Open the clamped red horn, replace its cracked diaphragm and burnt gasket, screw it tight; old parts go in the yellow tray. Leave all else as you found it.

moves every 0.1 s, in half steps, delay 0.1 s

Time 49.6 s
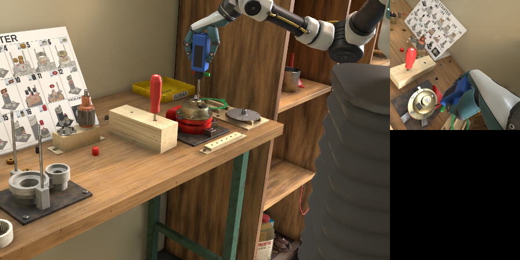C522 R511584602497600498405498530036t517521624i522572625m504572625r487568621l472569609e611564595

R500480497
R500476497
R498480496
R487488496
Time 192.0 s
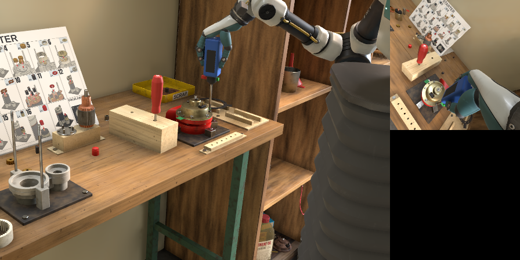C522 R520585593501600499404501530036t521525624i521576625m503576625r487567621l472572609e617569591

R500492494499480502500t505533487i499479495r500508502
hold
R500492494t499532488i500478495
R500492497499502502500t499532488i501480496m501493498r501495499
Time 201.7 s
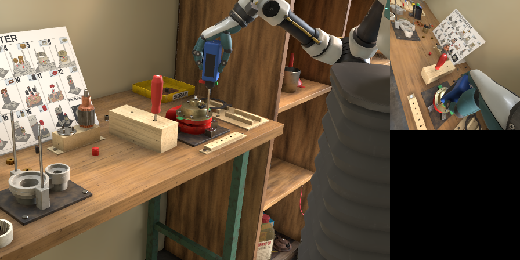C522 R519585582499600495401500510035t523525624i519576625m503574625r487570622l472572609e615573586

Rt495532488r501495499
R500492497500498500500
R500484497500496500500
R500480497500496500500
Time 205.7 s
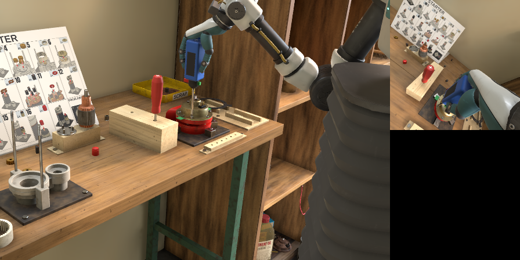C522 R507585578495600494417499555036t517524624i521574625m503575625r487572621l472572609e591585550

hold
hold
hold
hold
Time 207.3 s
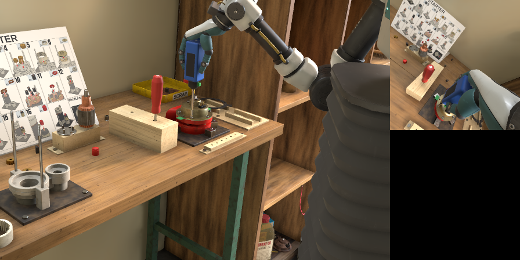C522 R507585578495600494417499555036t517524624i521574626m503575625r487572621l472572609e591585550

hold
hold
R501510496t500534488i500483496m501490498r501496499
R501512496
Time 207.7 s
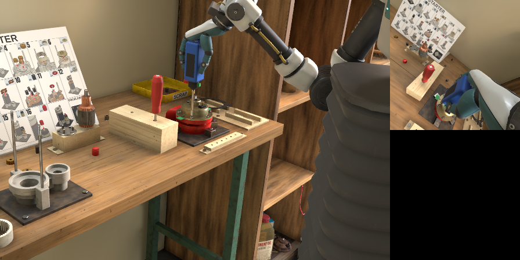C522 R507586578495600494417499555036t517524624i521574626m503575625r487572621l472572609e591585550

hold
hold
Rt509534488i499485496m499487497
hold
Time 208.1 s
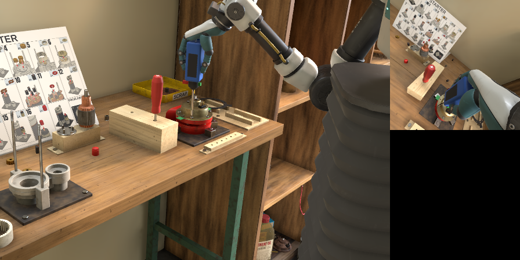C522 R506585577495600494416500554036t508524623i522572625m505577626r487573622l472572609e591585550

R504510498t514534488m499486496
Rt515535488
hold
R501512498t516535487
hold
Rt517535487
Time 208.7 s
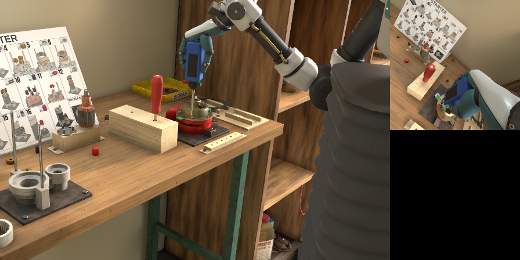C522 R507586577496600494415499553036t509523624i522572625m505577625r487572621l472572609e591585551

R501510498
Rt518536486i498486496m498486496
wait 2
R501500498t519536486
R501492498500504500500
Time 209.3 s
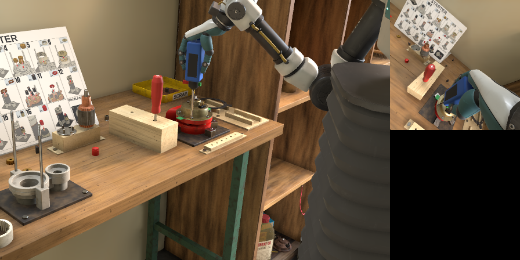C522 R507585578496600494415500553037t510524624i522573625m505578625r487571621l472572609e591585551

R503490497500492500500
R503490497500478500500
R503492497499472502500t518535486i498484496
R502490494499470502500
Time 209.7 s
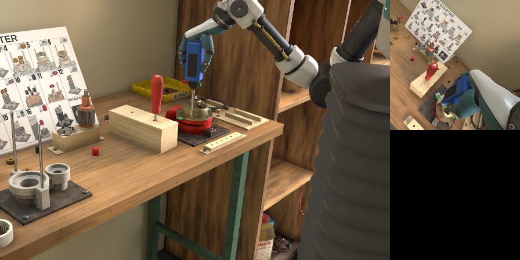C522 R507585578498600494409501541037t516524624i522575625m504577625r487570621l472572609e592584555

R502490494500470500500
R502490494500470503500i498481496r500500501
R502490494499470502500t508533487i499480496m500488497r500503501
R504490495499472502500t504533487m500489497r500507502
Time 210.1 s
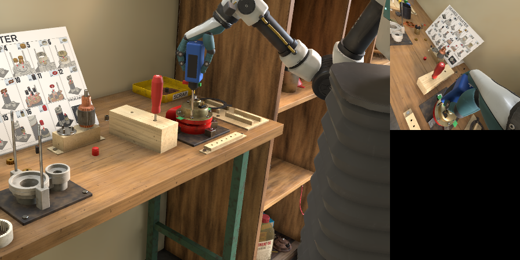C522 R508585578499600493402500517035t525525624i520576625m503575625r487565620l472572609e597582565

R504490495499482502500t501532487i500479495r500509502
Rt498531488m500492498r501503501
Rt496532488r501495499
hold
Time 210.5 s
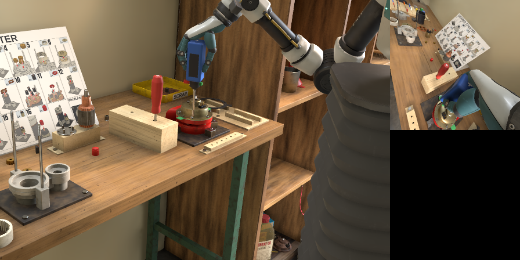C522 R508585577499600493400500506034t528525624i520576625m503573625r487571622l472572609e599580572

Rt495532488i501480496m501493498
Rt495532488r500501500
R500496500
Rt494532488m501492498
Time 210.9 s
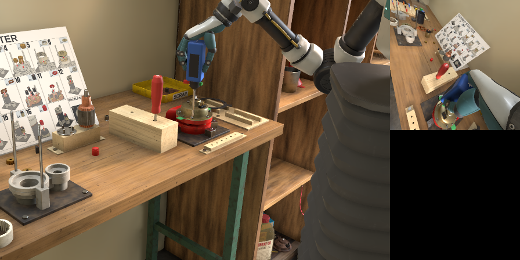C522 R508585577500600493400500506034t525525624i520576625m503573625r488569622l472572609e599580572

R498498499t494532488r500497499
hold
R500496497
Rt496533487i500481495r501495499
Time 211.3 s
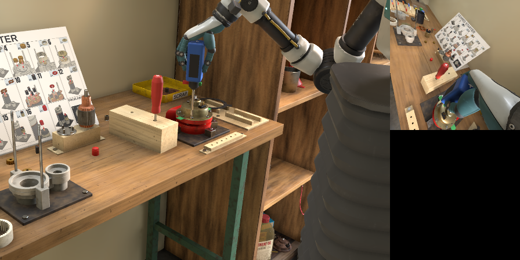C522 R508585578500600492400500507035t522524625i520575625m503574625r487570622l472572609e599580572

R503490497
R501484498500496500500
R500480497t496533487i500482496
R500482497
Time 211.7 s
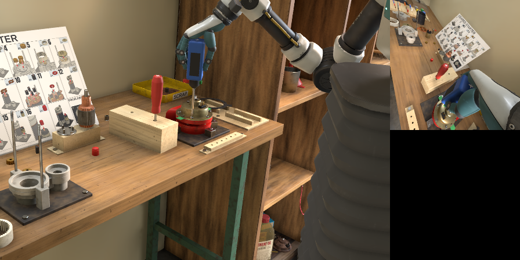C522 R508584578500600492400500505036t520524625i521575625m503574625r488570622l472572609e599579573

R500486497500502500500
R494490500500508500500
R487492502499516502500t496534487m501490497
R482492506499524502500
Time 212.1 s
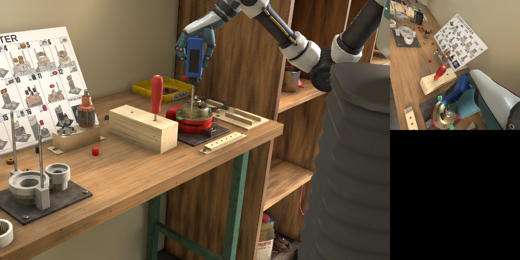C522 R507582578499600492400500509036t519524625i521575625m503575625r488570622l472572609e597579573

R481492507499530502500
R479492509499532502500
R482492511500532500500
R486494517500532500500
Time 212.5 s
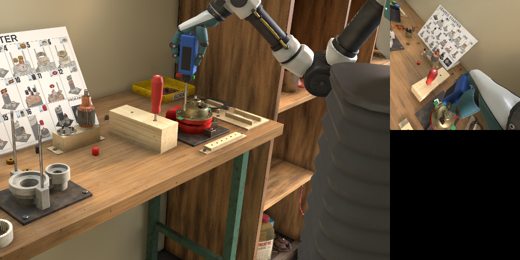C522 R502581580496600491405499531036t517524625i521575625m504575625r488572622l472572609e591580566

R487496518502530501500
R490498518502528501500
R493496515500524500500
R494494510500518500500
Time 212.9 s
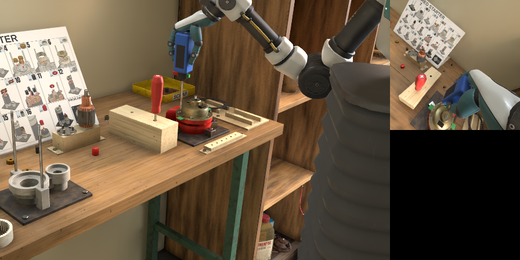C522 R499582585494599492414499551036t517524625i521575625m504575625r488572622l472572609e586580561

R498494506502510501500
hold
hold
R503494497501500498500
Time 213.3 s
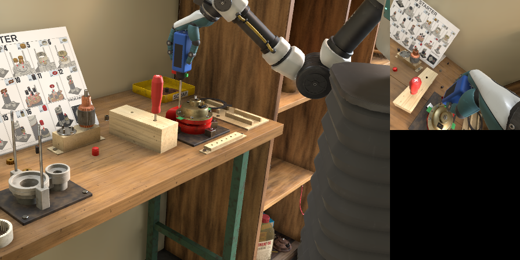C522 R498582586493599492418499557036t517524625i521575625m504575625r488572622l472572609e585580559

hold
hold
R501498496
R501504493
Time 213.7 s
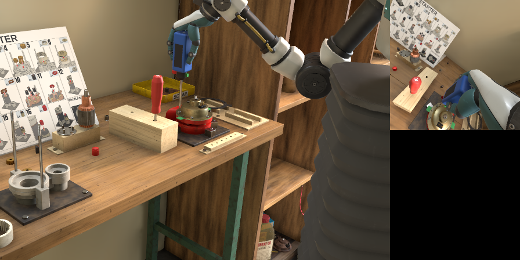C522 R498582586494600493418499557036t517524625i521575625m504575625r488572622l472572609e584580559

R504508493
R502508494
R503512497
R503518497
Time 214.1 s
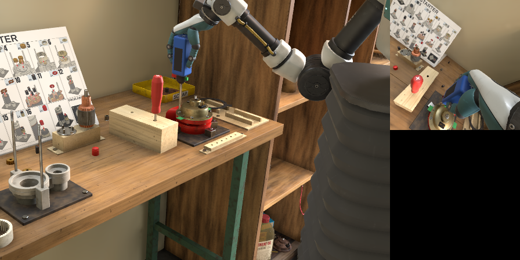C522 R498584585494600493418499557036t517524625i521575625m504575625r488572622l472572609e585581558

R503526497
R503528497
R501524498t502534487r500495499
R500520500
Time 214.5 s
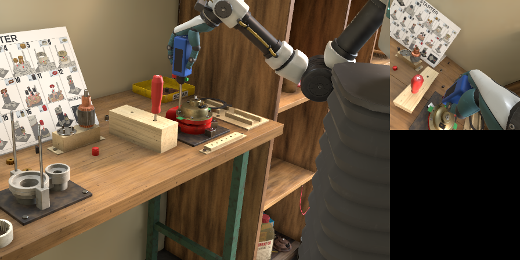C522 R498585585492599494418497557036t517524624i521574625m504575625r488571622l472572609e586581558

hold
hold
R503518497
hold
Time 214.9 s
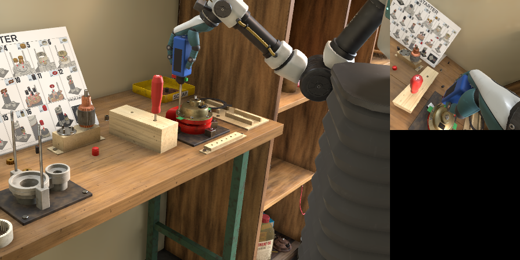C522 R498585586493600493418498557036t518524624i521574625m504575625r487571622l472572609e586581558

hold
hold
hold
hold
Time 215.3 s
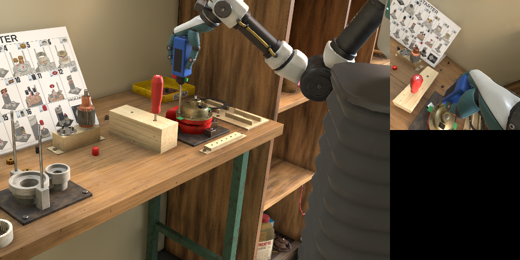C522 R498585586493600493418498557036t518524624i521574625m504575625r487571622l472572609e586581558

hold
hold
hold
hold
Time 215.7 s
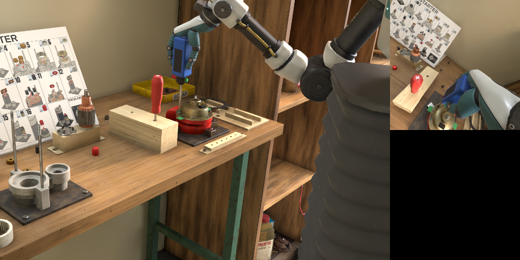C522 R498585586493600493418498557036t518524624i521574625m504575625r487571622l472572609e586581558

hold
hold
hold
R500514497
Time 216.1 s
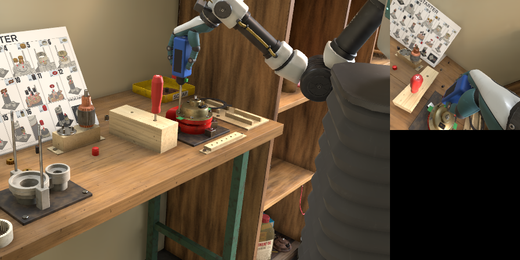C522 R498585586493600493418498557036t518524624i521574625m504575625r487571622l472572609e586581558

hold
hold
hold
hold
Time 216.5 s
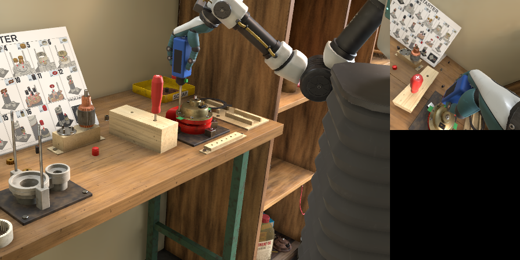C522 R498586586493600493418498557036t518524624i521574625m504575625r487571622l472572609e586581558

hold
hold
hold
Rt507535487i499485496
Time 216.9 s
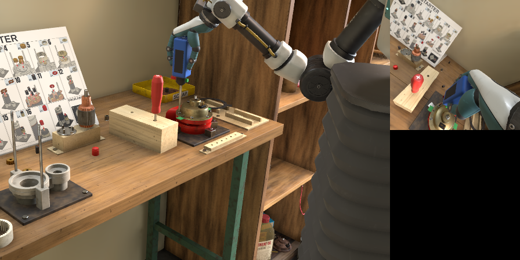C522 R498586585494600493417499556036t512523624i522573625m505576625r487571622l472572609e586581558

hold
Rt514535488m499487497r501495499
hold
Rt515535488i498486497r501496499
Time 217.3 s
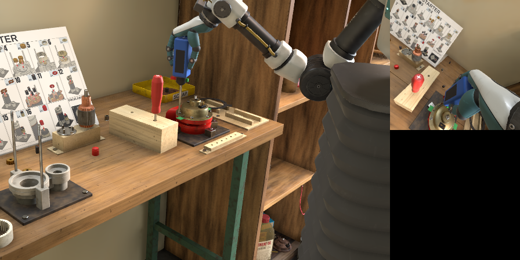C522 R498586585494600493417499555037t510523624i522572625m505577625r487570622l472572609e586581558

R501512498t515536487r500497499
hold
Rt517536487
hold
Rt518536486
hold
Rt519536486m498486496
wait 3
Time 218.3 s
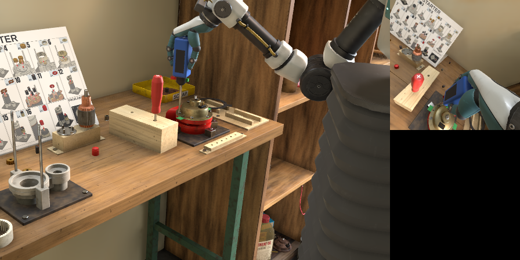C522 R498586586494600493416499555037t512523624i522573625m505577625r487569621l472572609e586581558

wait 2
R500502497
R500492497498504499500
R501490498499494502500
R501492498499482502500i498484496r500499500
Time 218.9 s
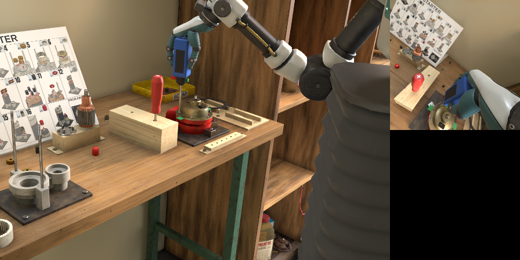C522 R498585586495600492416500554037t513523624i522573625m504577625r487569621l472572609e586581559

R503492497500474500500
R503492497500472500500r500502500
R502490494500472500500
R502490494500472500500t511534486i499481495m500488496r500504501
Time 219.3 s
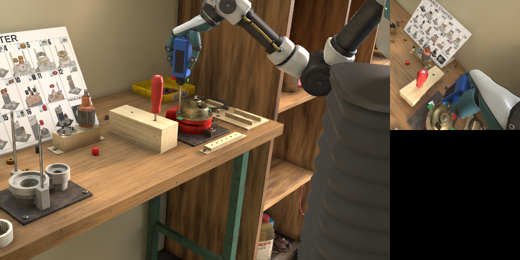C522 R499585586496600491407500536036t520524624i521575625m503576625r486567621l472572609e589579566

R504490495499472502500t508533487m500489497r501502501
R505490497499474502500r501497500
R505490497500484500500t503532488m500491498r501495499
Rt500531488m501492498r501498499
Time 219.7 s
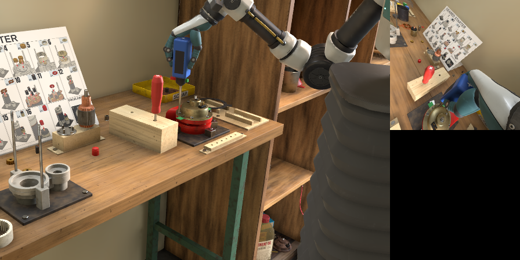C522 R499585586498600491401499515034t527525624i519576625m502573625r487570622l472572609e592577574

Rt498531488r500502500
hold
Rt496532488r500499500
R500488500t495532488r500497499
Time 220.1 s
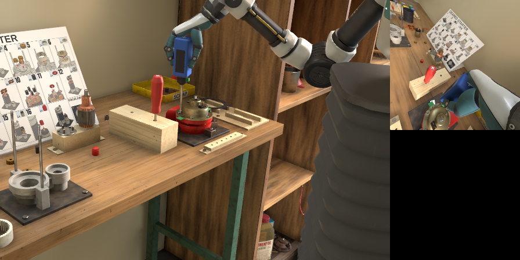C522 R499585585498600491401499512034t528525624i519575625m503573625r487569621l472572609e592576575

R501480498
R503480497t494532488r500499500
R500484494500498500500
R489478488497494500500
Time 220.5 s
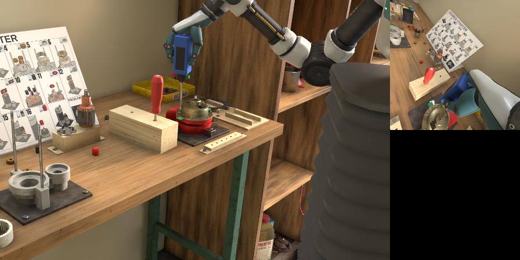C522 R499583585498600490401500513034t526525624i519575625m503573625r487568621l472572609e591576575

R475474481497490500500t494532488i501481496
R450476475497486500500
R426478473497482500500
R410480472500480500500
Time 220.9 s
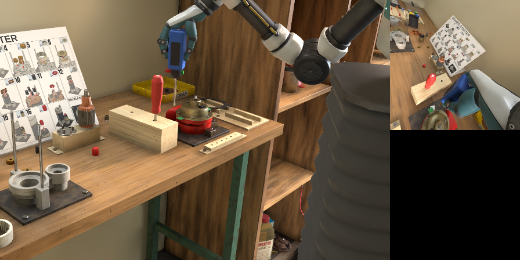C522 R493579582499599488400500506035t523525625i519575625m503574625r487569622l472572609e583574572

R408484475502480501500t495532487m501490497r501497499
R413488478502482501500
R425490480500484503500
R454502486500490503500i501482496r501495499
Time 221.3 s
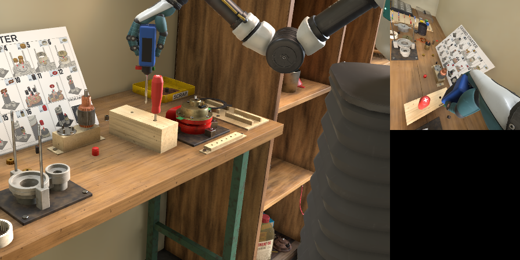C522 R473577577502599488400500491035t520524625i519575625m503574625r487570622l472572609e563564562

R480514493
R496512499
hold
hold
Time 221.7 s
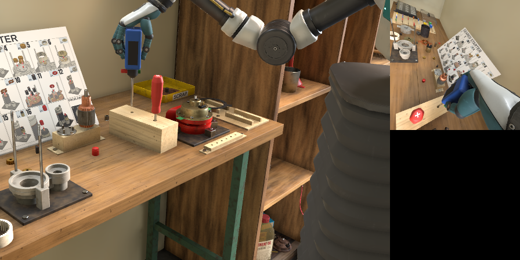C522 R466579575501599488401500486036t519524625i520575625m503574625r488571622l472572609e558560560

hold
Rt497534487m501490497
hold
R504494495
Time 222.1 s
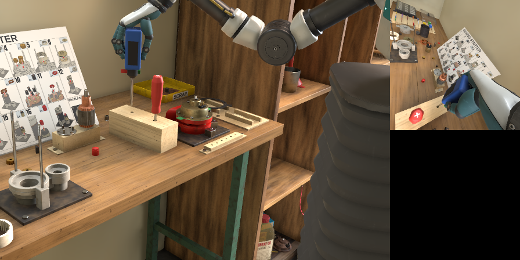C522 R466579576501599488401499486036t519524625i520575625m503575625r488571622l472572609e558560560

R504492495
hold
hold
hold
R502504501500496500500
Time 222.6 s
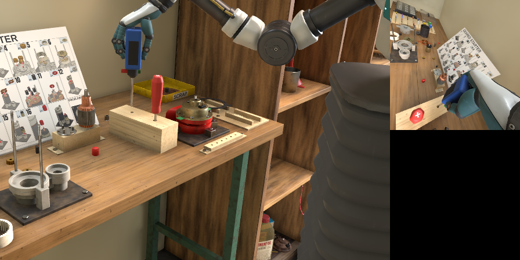C522 R466579575501599488401499486036t518524625i520575625m503575625r488571622l472572609e558561560

R502514504498494499500
R502516504498494499500
R502512501499496502500
R501508498
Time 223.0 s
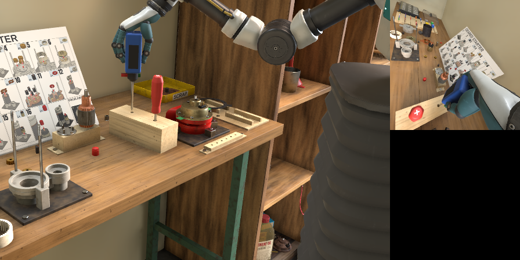C522 R466582576502599487401500483036t518524625i520575625m503575625r488571622l472572609e558560561

R503506497
hold
R503496497
hold
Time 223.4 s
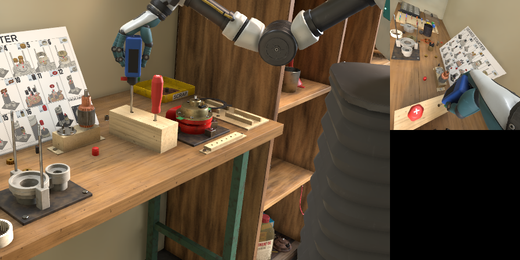C522 R466585576502599487402499482036t518524625i520575625m503575625r488571622l472572609e559561561

hold
R503500497500492500500
R503508497500482500500
R501514498500474500500
R503522500500466500500t497533487i500483496r500494498
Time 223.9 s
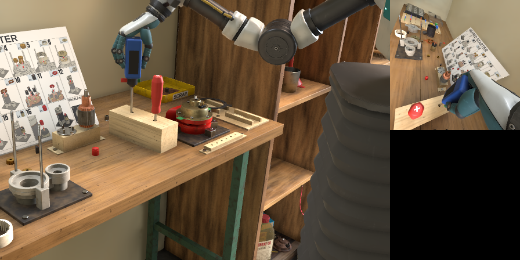C522 R466586576502599487403499476036t519524625i520575625m503575625r488571622l472572609e558560562

R504534498501462498500
R504544498500462497500
R504554498500464497500t501534487m501491498r500496499
R497526500502464501500
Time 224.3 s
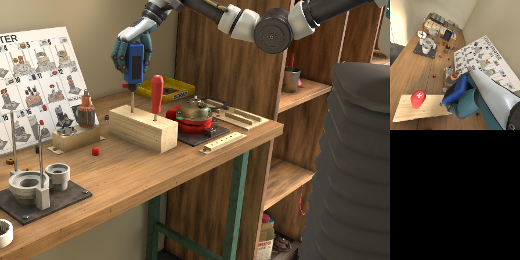C522 R467592576507599488413500451036t517523624i521574625m503575625r487571621l472572609e554554564

R501514498502468501500
R504506495500474500500
R507508495500486500500
R504510495500494503500
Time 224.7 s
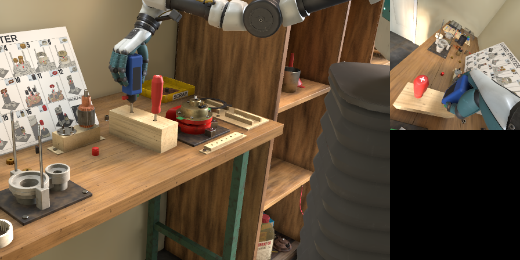C522 R466598577510599490427500432036t518524624i521574625m504575625r487570621l472572609e548543565

hold
R504496498500500500500
hold
hold
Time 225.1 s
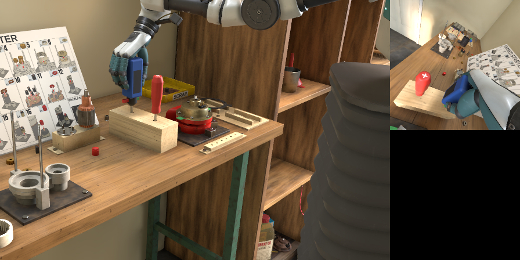C522 R466599577509599490429499430036t519524624i521574625m504575625r487570621l472572609e547540565

R504498495t500526492i500487497m500492498r501497499
Rt500509498i500496499m500497499r500499500
Rt500499500i500501500m500501500r500501500l500501500
Rt500497500i500503500m500503500r500503500l500504500
Rt500496500i500505500m500505500r500505500l500506500
Rt498481499i500517500m500518500r500516501l500517500
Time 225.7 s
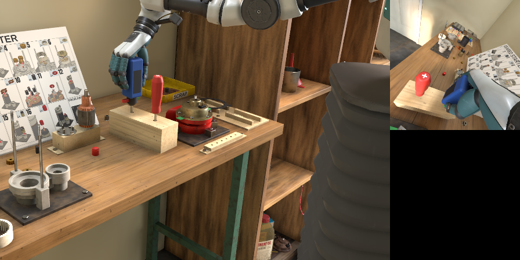C522 R466599577509599490429499430040t519521624i521576625m504577625r487572621l472573609e547540565

Rt497476499i500524499m500519500r500522500l501518498
Rt497482500i500516500m500512500r501516500
Ri500505500r501509499l500507497
Ri500496500l499505498
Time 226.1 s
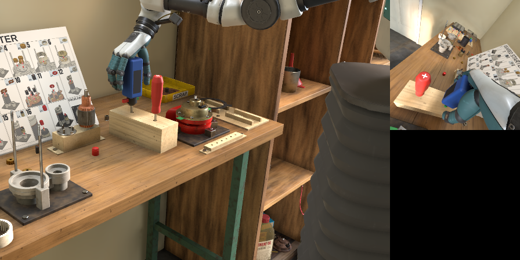C522 R466599577509599490429499430081t516500624i521598625m504595625r487592622l473591609e547540565

Rt499501500i500496500
Ri500498500
R504496498
R504486498
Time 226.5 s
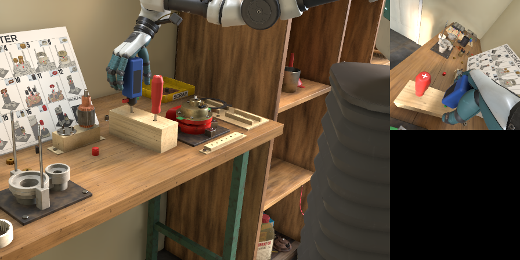C522 R466599577509599490429499430080t515499624i521594625m504594625r488594621l473593608e547540565

R503474497500502500500
R503466497504508501500
R505466497507516504500
R505464494509522505500
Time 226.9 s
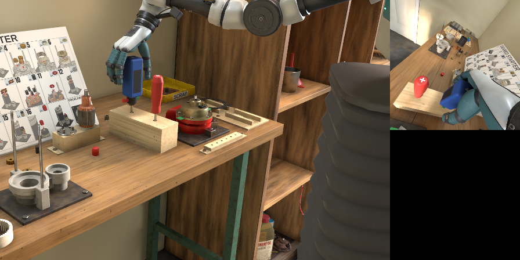C522 R466595577508599492426500433080t515499624i521594625m504594625r488594621l473593608e549544565

R505460494512528505500
R504456495513530506500
R504458495513530506500
R502458494512530508500
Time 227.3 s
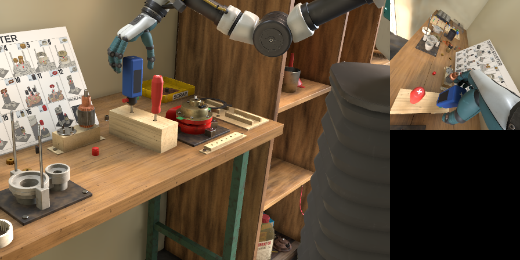C522 R466587577502600499413502450080t515499624i521594625m504594625r488594621l473593608e555556562

R504458495512530508500
R511460499513530506500
R523464501515530505500
R545472510513530503500
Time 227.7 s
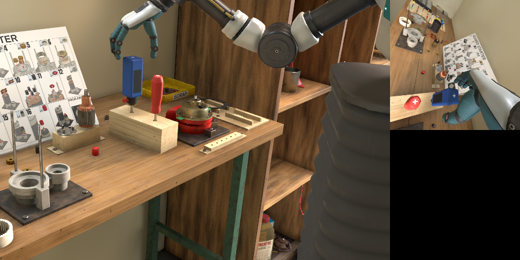C522 R468578577498600509404500472080t515499624i521594625m504594625r488594621l473593608e558562557

R561478516511528502500
R558486516509522502500
R540490511507514501500
R520494504
